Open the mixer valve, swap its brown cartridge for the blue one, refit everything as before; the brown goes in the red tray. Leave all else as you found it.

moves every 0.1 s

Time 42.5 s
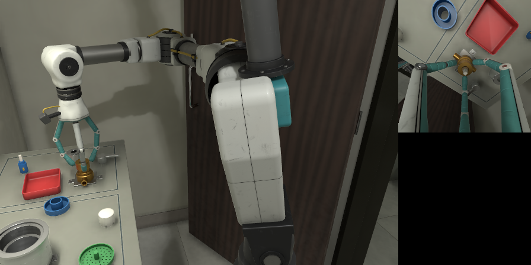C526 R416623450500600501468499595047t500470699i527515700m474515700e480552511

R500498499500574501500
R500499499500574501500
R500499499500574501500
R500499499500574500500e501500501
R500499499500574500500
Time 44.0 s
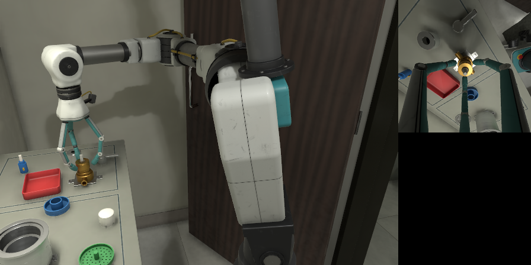C526 R415623451499600501552501415047t500470699i527515700m474515700e480553511

R502499499499574500500
R502498499499574500500
R502498499500572501500t500502501i497499500m502498500
R502498499500562500500t500504501i495497500m504497500
R501499499500549500500t500504500i495497500m504497500e501499500
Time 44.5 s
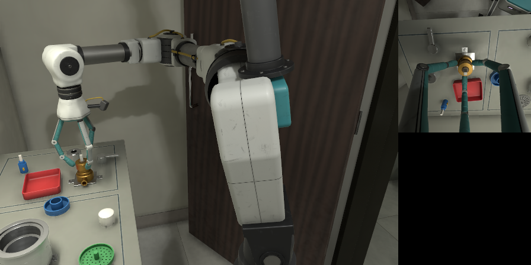C526 R416623451500600500464500407041t500473700i523513700m477513700e481554511

R501499499500531500500t500506500i495497500m504497500
R501499499500515500500t500506500i495497500m504497500
R501498499500495500500t500505500i498500500m501500500
R500498499500478500500t500501499i497500499m502499499
R500498499500460500500t500507498i489495497m510494497
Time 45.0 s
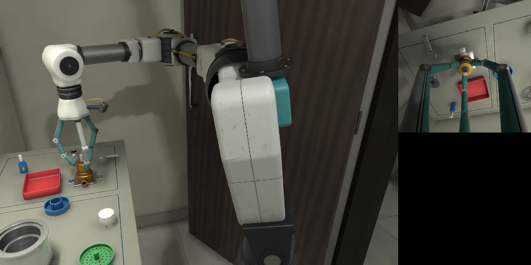C526 R416623451500600500458500409036t500478700i522513700m478512700e481553511

R500497499500446500500t500513496i481489493m518490494
R500497499500436500500t500517495i477485491m523488492
R500497499501432500500m523490492e500498500
R500496499501431500500
R500496498501430500500m524490492
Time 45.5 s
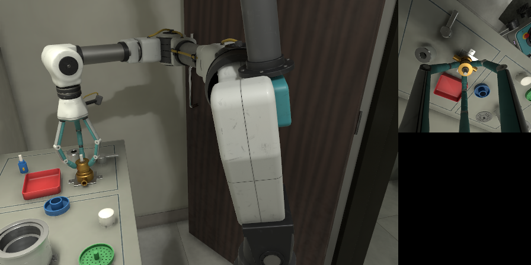C526 R415623451500600501538501408032t500480699i520512700m479511699e480553511

R500496498500430500500
R500496498500431500500
R501496498500439500500
R501497498500449500500e501498501
R501497499500466500500
